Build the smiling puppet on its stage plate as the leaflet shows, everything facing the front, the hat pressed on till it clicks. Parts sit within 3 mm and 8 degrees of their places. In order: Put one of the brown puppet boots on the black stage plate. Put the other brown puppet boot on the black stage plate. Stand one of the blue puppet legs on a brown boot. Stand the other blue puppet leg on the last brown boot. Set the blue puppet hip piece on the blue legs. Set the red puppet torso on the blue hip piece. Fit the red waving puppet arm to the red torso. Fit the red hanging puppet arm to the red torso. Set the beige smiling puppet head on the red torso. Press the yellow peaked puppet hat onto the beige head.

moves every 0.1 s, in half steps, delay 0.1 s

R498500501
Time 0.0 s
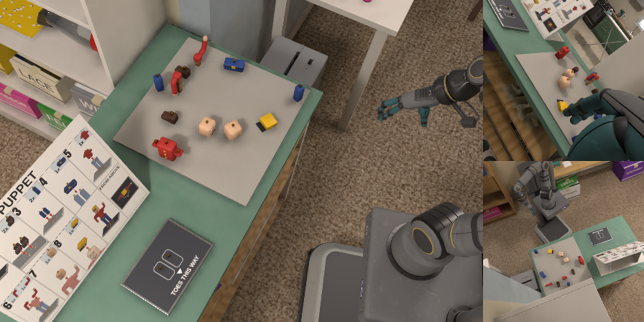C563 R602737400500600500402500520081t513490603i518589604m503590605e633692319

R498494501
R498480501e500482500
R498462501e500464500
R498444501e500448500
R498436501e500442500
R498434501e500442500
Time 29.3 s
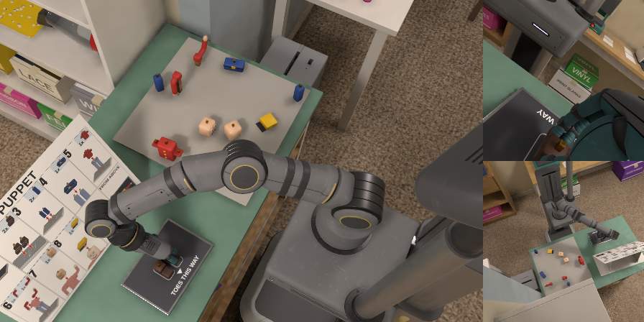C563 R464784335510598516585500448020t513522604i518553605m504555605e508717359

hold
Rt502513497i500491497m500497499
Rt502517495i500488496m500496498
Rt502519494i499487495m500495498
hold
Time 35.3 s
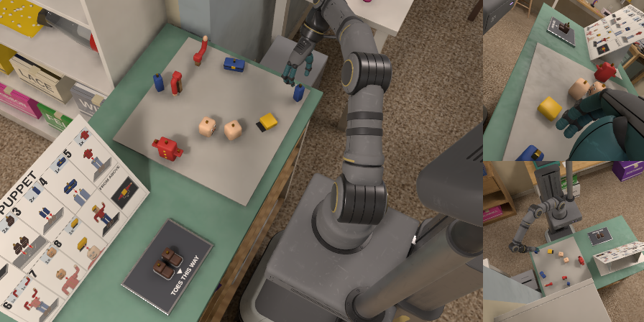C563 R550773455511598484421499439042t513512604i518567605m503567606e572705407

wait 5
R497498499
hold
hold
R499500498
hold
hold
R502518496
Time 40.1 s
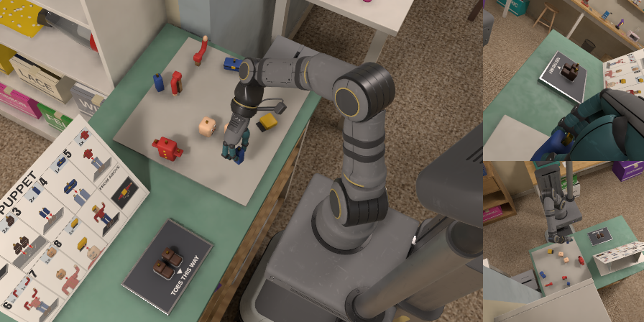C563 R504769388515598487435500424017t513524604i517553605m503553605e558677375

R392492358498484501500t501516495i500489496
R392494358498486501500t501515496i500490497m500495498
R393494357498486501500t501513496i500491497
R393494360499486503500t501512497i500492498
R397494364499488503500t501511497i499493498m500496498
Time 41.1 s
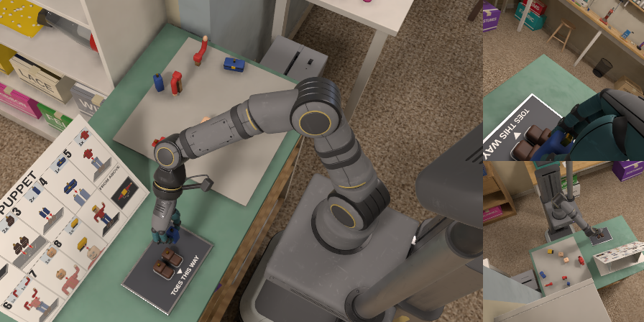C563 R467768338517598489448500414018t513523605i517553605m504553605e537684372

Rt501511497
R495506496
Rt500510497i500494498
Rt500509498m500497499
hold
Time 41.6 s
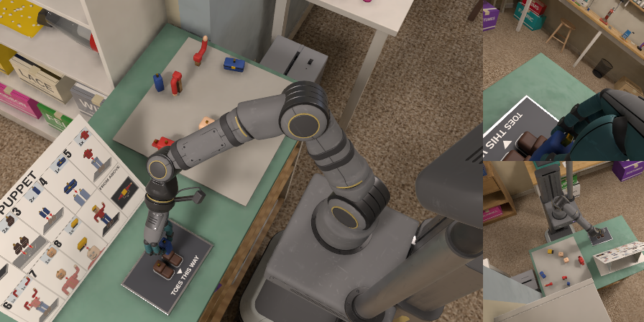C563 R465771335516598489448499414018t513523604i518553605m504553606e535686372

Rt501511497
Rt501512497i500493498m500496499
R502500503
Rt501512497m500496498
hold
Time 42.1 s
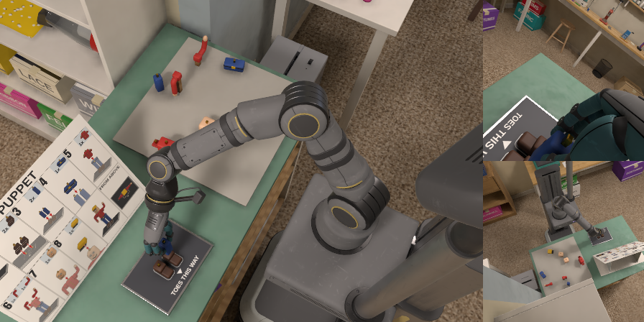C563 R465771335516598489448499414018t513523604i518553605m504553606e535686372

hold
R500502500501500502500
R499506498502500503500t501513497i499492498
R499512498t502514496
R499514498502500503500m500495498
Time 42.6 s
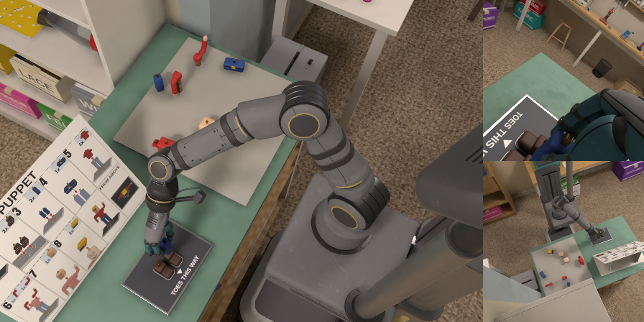C563 R465772335515598490448499414017t513523605i518553605m504553605e535686372

R500516500t501512496
R500516500t501511497i500492498m500496499
R498518501t501510498i500493498
R498522501t501513497i500492497m500496499
Rt500514496i499491497
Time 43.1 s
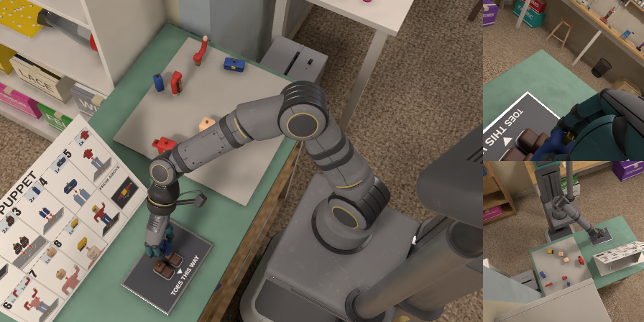C563 R464775334514599490448499414017t514523605i518553605m503553605e533687373

Rt500513496i499492497
Rt500512497i499493498
R501504502
Rt501513496i500492497m500495498
hold
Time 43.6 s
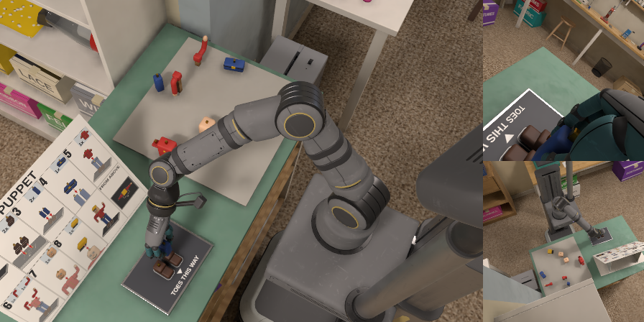C563 R464776335514599490448499414016t513524604i518552605m503553605e533687373

Rt501512497i500493498m500496499
R500496500t500513497i499492498
R500488500t501515495i499491497m501495498
R501482502t501514496
R501476502t500511497i500493498m500495498
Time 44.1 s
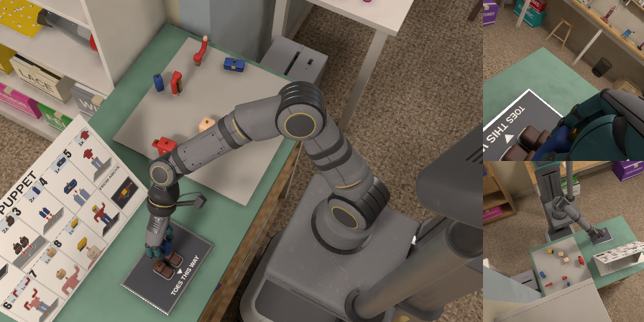C563 R464775334514599490448499414016t513524604i517552605m504553606e534687373

R501474502t500509497i500494498m500496498
R501476502t500509498i500494499m500497499
R501482502t500508498i500495499
Rt501511497i500494498
hold
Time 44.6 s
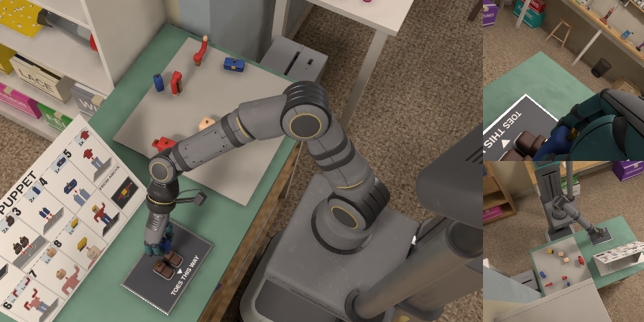C563 R465771334514599490448499414018t513523604i518553606m504553606e535685372

Rt501510498
Rt501511497
Rt501514496i499492497m500495498
R498502501
R498514501499500498500i499491497
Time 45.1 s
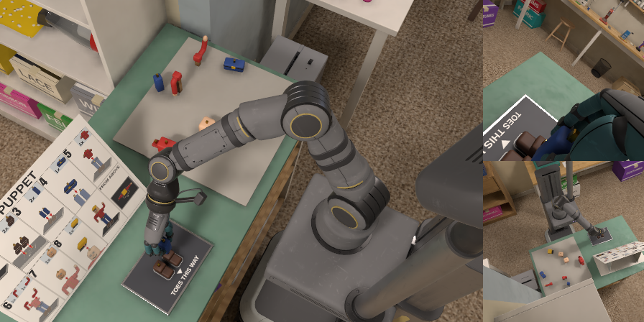C563 R465771334514599490448499414017t513523604i518553605m503553606e535685372

R498528501498502497500t501516495i500490497m500494498
R500530500t501517495i500489497
R500526500
R500520500499500498500
R500518500t501515496i499490497
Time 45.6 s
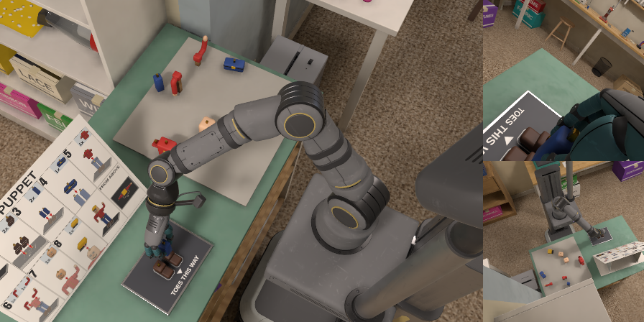C563 R464776334516598489447499415017t513523604i518553605m503553606e533688373

R500518500t501514496i499492497m500495498
R500516500t501512497i499493498
R501512502t501511497m500496498
Rt501510497i500494498
hold
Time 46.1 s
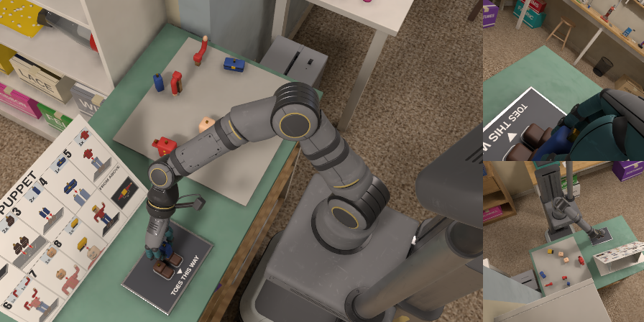C563 R464779334516598489448499415018t513523604i517553605m503553605e531689374

hold
Rt501515496i500492498
Rt502519494i499489496m501494498
Rt501515496i499491497m501495498
Rt500505499i500497499m500498499
Rt500499500i500501500m499500500
Rt500498500i500502500m499501500
Rt500498500i500502500m500502500
Rt500497500i500502500m500503500
Rt500494500i500506500m500507500
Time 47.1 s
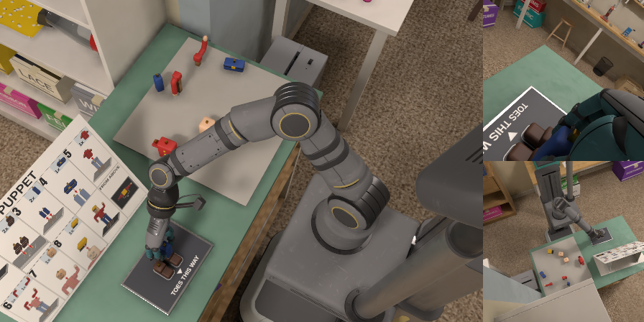C563 R464779334516598489448499415022t513520604i518555605m503555605e531689374

Rt500490500i500511500m500511500
Rt500493500
Rm501506500
hold
Ri500501500
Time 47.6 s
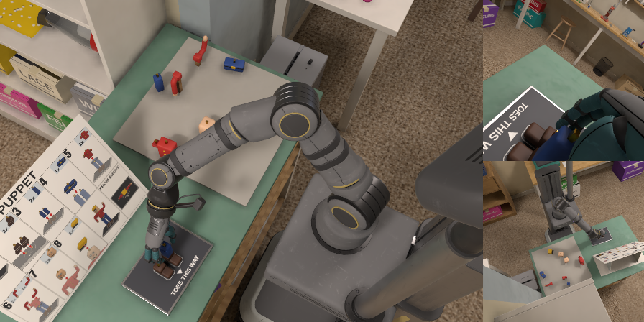C563 R464779334516598489448499415042t512512604i518566605m504566605e531689374

R500496500
R500472500
R499446506500502500500
R498422530501510502500
R495416560501520502500
R494434599502540503500
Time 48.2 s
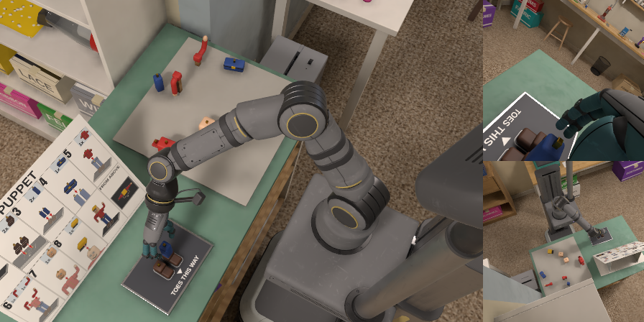C563 R464768339515598489442499418042t512512604i518566605m504566605e536685372

R489462630504558502500
R490486648505572504500
R488498657505578504500
R488504657507580503500
R488506657507582503500
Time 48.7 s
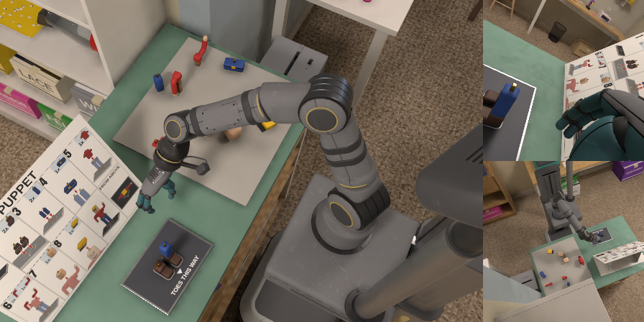C563 R461765365507599487413500450042t512512604i518566605m504566605e545680373

R488506654508582502500
R488506654508582502500
R488506654510582501500
R487506655510582501500
R486506653509582499500
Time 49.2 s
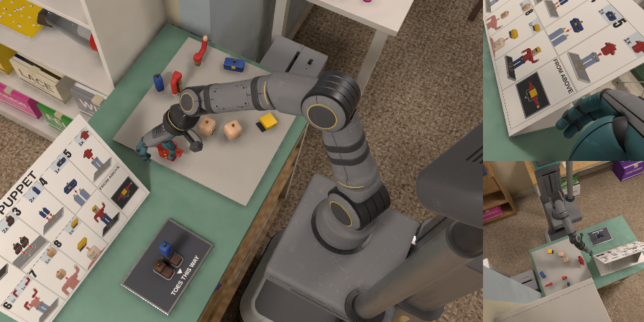C563 R458767395500599490400500504042t512512604i518566605m504566605e545680374

R486506653509582499500
R484506652510580496500
R484508652510580496500
R484506652508580495500
R484506652508580495500
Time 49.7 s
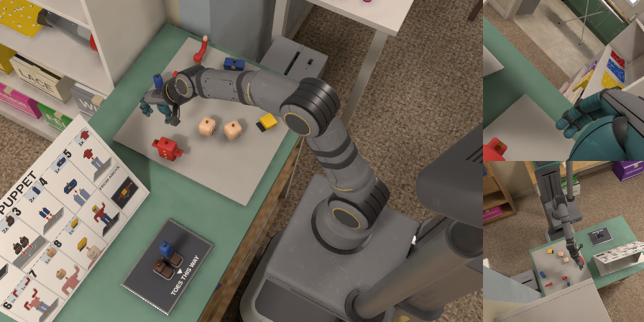C563 R455768425498600494417502555042t512512604i518566605m504566605e534686372

R482504651508576495500
R483504646508568495500
R484506628508552497500
R487510607508536497500
R488520583
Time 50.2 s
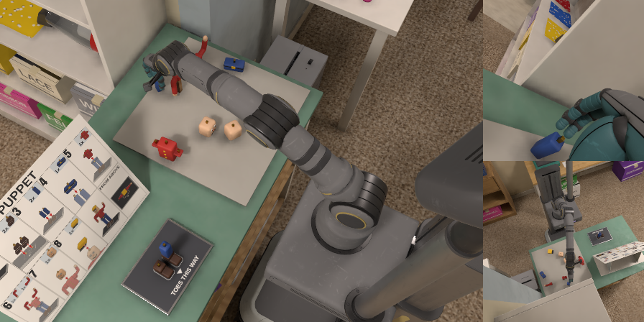C563 R451769453500600499448501585042t512512604i518566605m504566605e520704377

R492530562502510499500
R496526538
R498516520
hold
hold
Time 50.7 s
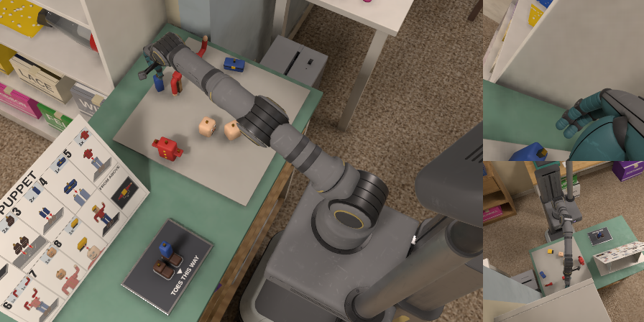C563 R450773461500600499451501587042t512512604i518566605m504566605e518713383

hold
hold
R500518500502500499500
R500534500503498501500
R500550500
R500552500
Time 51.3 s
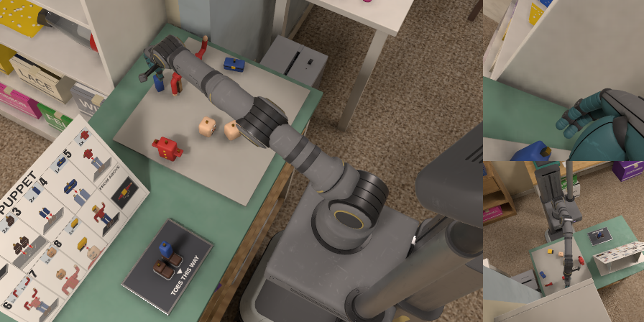C563 R450777461500600500451500587042t512512604i518566605m504566605e518715383

R500546500
R500536500
R500524500
hold
hold
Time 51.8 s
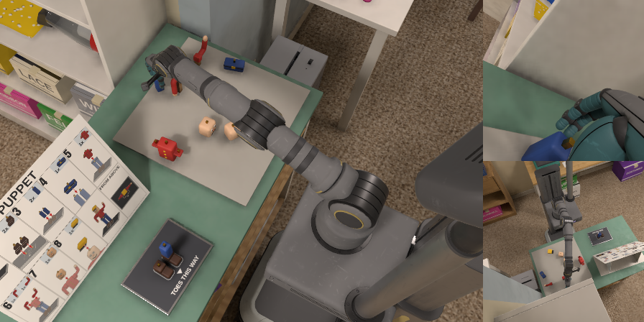C563 R450785461500600500451500587042t512512604i518566605m504566605e517718383

hold
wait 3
R502498499
hold
hold
hold
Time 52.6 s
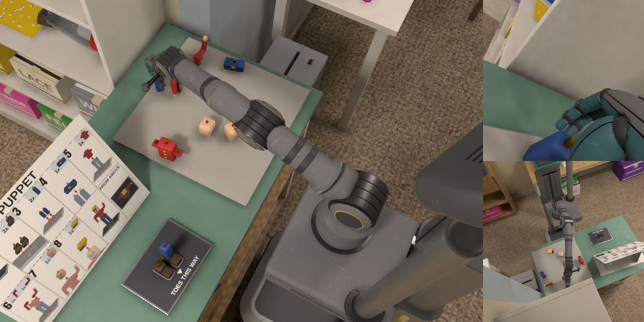C563 R450785461500600501451499587042t512512604i518566605m504566605e517717383

Rt500503500i500497500m500497500
Rt500509500i500492500m500491500
Rt500512500i500488500m500488500
Rt500509500i500491500m500492500
Rt501510498i500493499m500496499
Rt501500500i500498500m500498500
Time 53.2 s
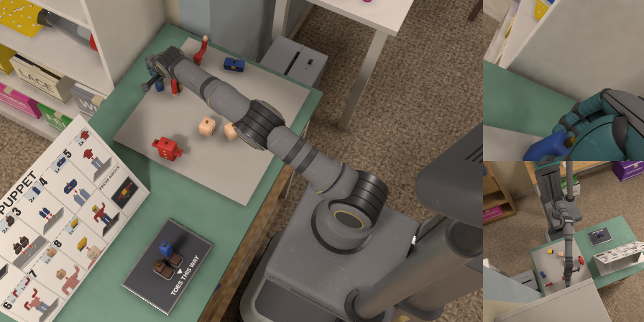C563 R450785460500600501451499587020t513523604i518555605m504556605e517717383

Rt501508498i500494498m500496499
Rt502523491i499483494m500490496
Rt504537481i499475488m500487494
Rt505537480i499475488m500487494
R500496500t504536481m501487494
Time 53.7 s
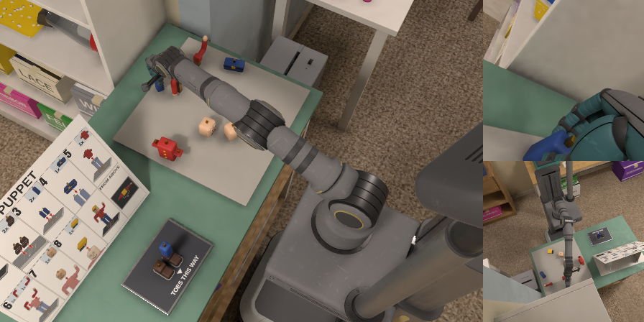C563 R450785461500600501451499587016t513525604i517553605m503554605e517717383

R502474499t504533483i499476489
R500450493t503530486i499479491m501489495
R502426470500498500500t502525489i499482493m500490496
R503418441500496500500t502521492i499485495m499492497
R506428401499492498500t501518494i500487496m500493498
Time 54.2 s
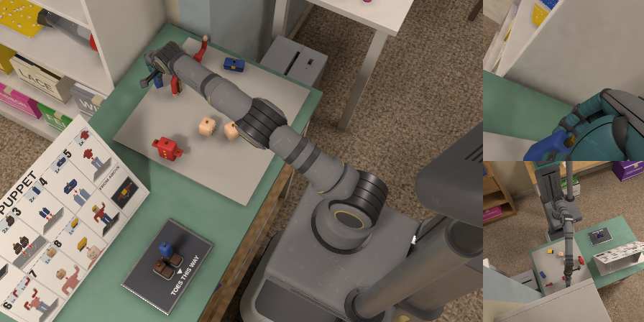C563 R450775457500600501450499587016t513525604i517554605m504554605e518710379

R508444370499488498500t501515495i500489497m500494498
R511458349499486498500t501513496i500490497m500495498
R512466339499484498500t501512497i500492498
R511472334499482498500t501511497
R510474333499480498500t501514496i499491497e549434398
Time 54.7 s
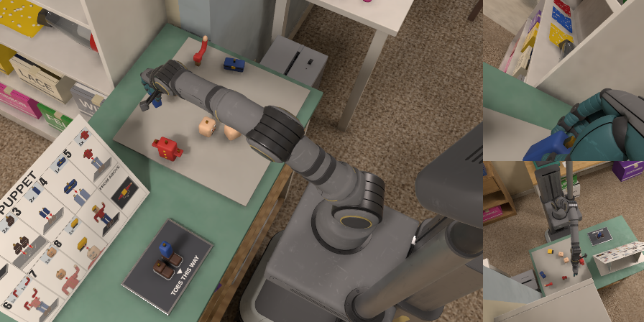C563 R452766429500600501442499582017t512524604i518553605m503554605e524691360

R512474332499480498500t501516495i500490496
R512474332499480498500t502518494i500489496m501494498
R511474334499482498500t502519494i500488496
R511474334499482498500t502522492i499487495m501493497
R511474334499482498500t502523492i499486495m500492497
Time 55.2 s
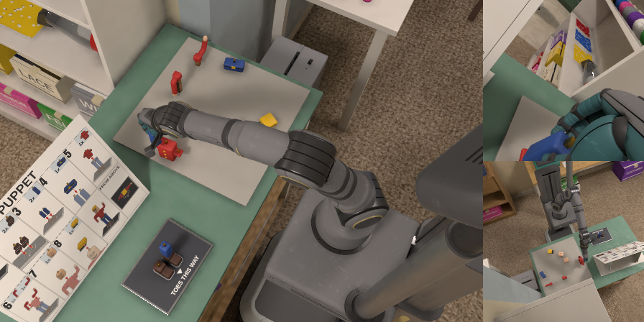C563 R455760393500600501431499572017t512524604i518553605m504554605e536681343

R510474333499480498500i499485495
R510474333499480498500
R510474333500480500500
R511474334500482500500t503519494i499488496m500493498
R510474335500482500500t502516495i499490496m500494498
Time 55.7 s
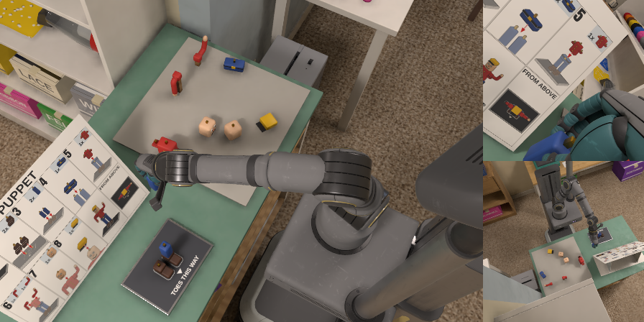C563 R457756363500600502423499563017t512524604i518553605m503554605e549676333

R510476335497482499500t502514496i499491497e543494471
R509484338497482499500t502512497i499492498m500495499
R510512354499482498500t501511497i500493498m500496499
R509546376500484500500
R508576415t501510497i500494498
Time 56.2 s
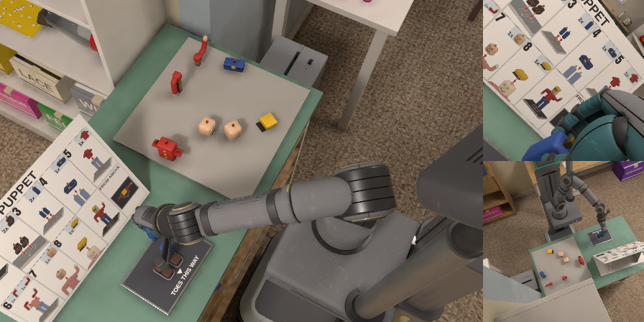C563 R459756333500600501416499554017t513523604i518553605m503554606e554677326

R505592452500494500500
R503588482
R501576494497498499500t501513497i500492498
R501550502t501516496i500490497m501495498
Rt501517495m501494498
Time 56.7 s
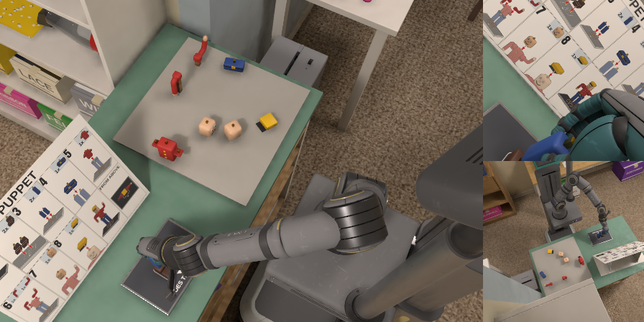C563 R460771326500600501414499551017t513523604i518553605m503554606e550682317

Rt501516495
Rt501513496i499491497m500495498
Rt501511497i499493498
Rt501510497m500496498
Ri499494498
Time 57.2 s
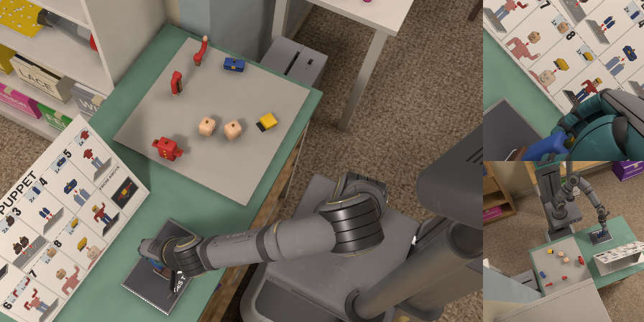C563 R460773327500600501414500551018t513523604i518553605m504554605e550683317

Rt501510497
R499498503t501512497i500493498
R498498504t501516495i500490497m500495498
Rt502519494i500489496m500494497
hold
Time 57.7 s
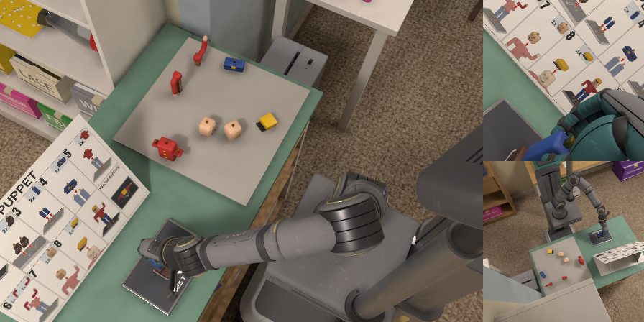C563 R460773327500600501414500551017t513524604i518553605m504553605e549683317

Ri499488496m500493498
Rt502519494m500493498
Rt502520493i499488496
Rt502519494
R499500503t501517495i500489497m500494498
R499502506501500502500t501515496i500490497
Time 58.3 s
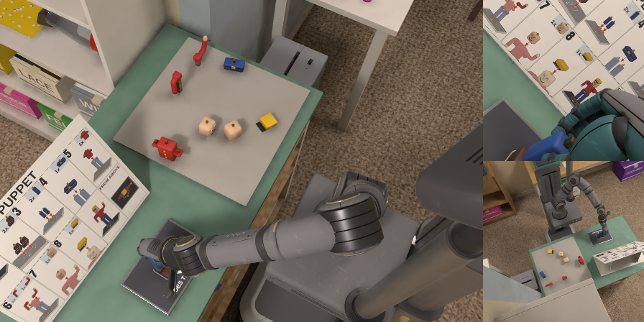C563 R460773327500600501414500551017t513524604i517553605m504553605e549683317

R497506507t501514496i500491497m500495498
R499510506t501512497i499492497
R498512504t501510497i499494498m500496498
R499514503t501509498m500497499
R498516501i500495499
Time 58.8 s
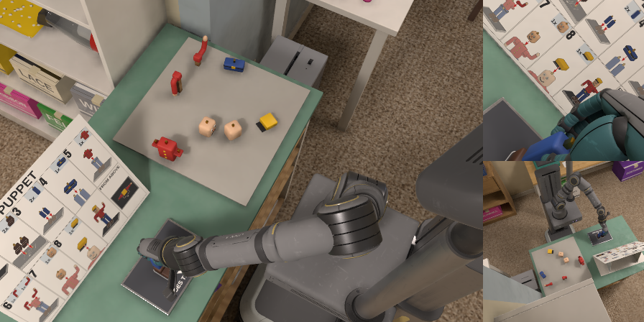C563 R459774327499600501414499551018t513523604i517553605m503553605e548684316

R498516501t501513497i500493498m500496499
R501514502t501514496i500492497m501495498
hold
Rt501511497i500493498m500496498
Rt501512497i500492498m500496498
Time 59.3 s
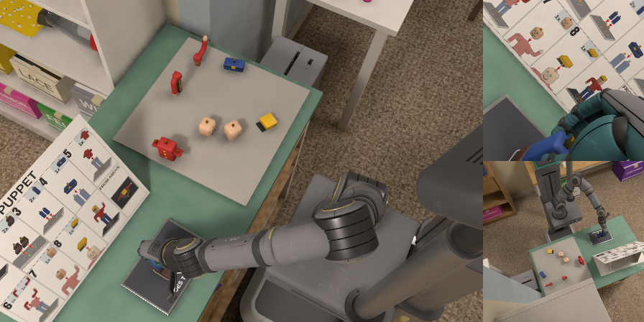C563 R459777327499600501414499551017t513523604i518553605m503554605e548685315

R499502503t501516495i500490497m500494498
Rt501517495i499489497
hold
Rt501509498i500495499m500497499
Rt501500500i501500500m500500499
Rt500499500i501501500m500501500
Rt500498500i500502500m500502500
Rt500498500i500502500m500503500
Rt500498500i500503500m500503500
Rt500492500i500509500m500509500
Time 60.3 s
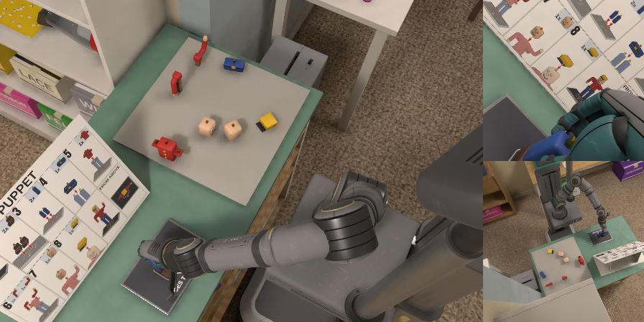C563 R459777327499600501414499551022t513521605i518555606m504556605e547685315

Rt500487500i500514500m500513500
Ri500513500m500513500
hold
hold
hold
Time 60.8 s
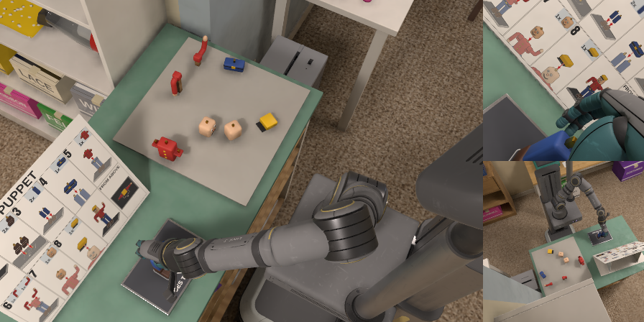C563 R459777327499600501414499551050t513508605i518570606m504571605e547685315

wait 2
R501486502
R501462502
R505438516500502500500
R513420539500506500500
R524428575500512500500
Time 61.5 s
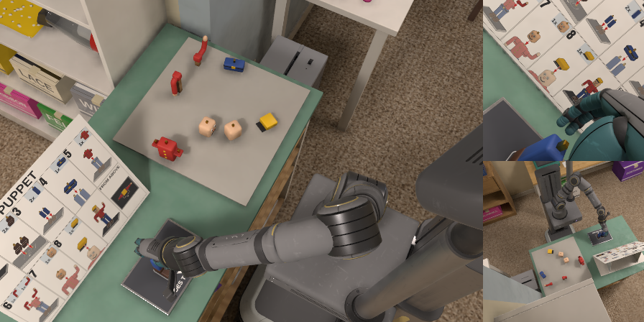C563 R460769329499600501415498552051t513508605i518571606m504571605e551681319

R534454611500520500500
R544482638500528500500
R551502652499534498500
R553512658499538498500
R554516660499540498500
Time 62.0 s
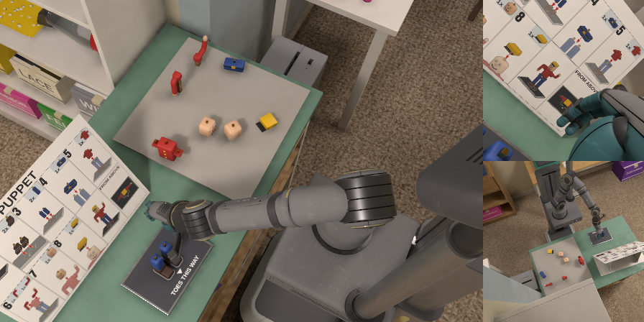C563 R467764354499600501425499566051t513508605i518571606m504571605e555676328

R554516660502542499500
R553516658502542499500
R554516660502542499500
R553516658500542500500
R554518660500542500500
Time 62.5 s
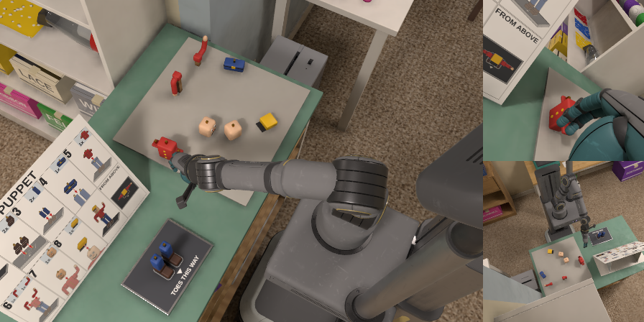C563 R476767382500600501444499583051t513508605i518571606m504571605e549676333

R554518660500542500500
R554516660500542500500
R553516658500542500500
R554516660500542500500
R554518660501542502500
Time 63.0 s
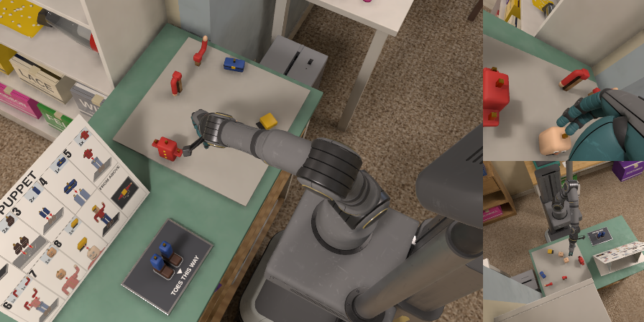C563 R487771416500600500473500596051t513508605i518571606m504571605e538679343

R554518660501542502500
R554518660501542502500
R554516660500542500500
R554516660500542500500
R554518657500538500500
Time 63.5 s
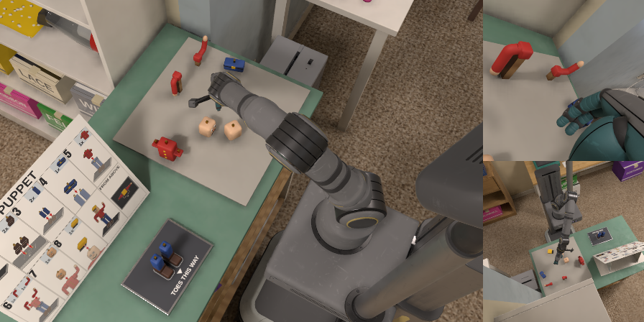C563 R495774444500600500498500600051t513508605i518571606m504571605e527687360

R553518651501534502500
R548518640501526502500
R543518624501520502500
R533522602
R526528578
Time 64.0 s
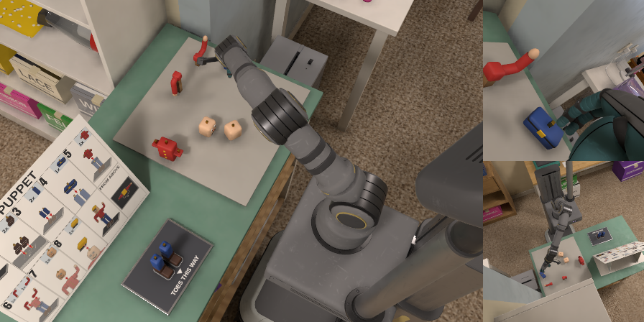C563 R505778474500600499519501598051t513508605i518571606m504571605e525699380

R517528553
R509520530
hold
hold
R501500502
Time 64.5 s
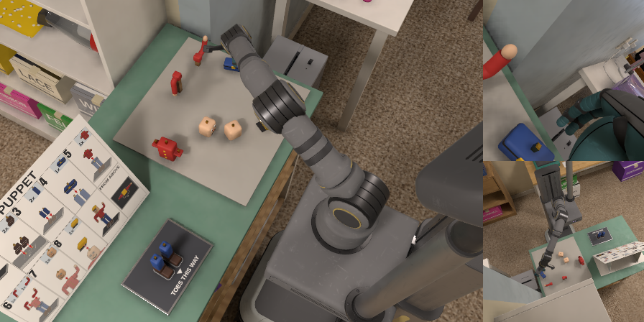C563 R507782481500600500520500598051t513508605i518571606m504571605e526704386

hold
hold
hold
hold
R501500497
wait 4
R496514500500502500500
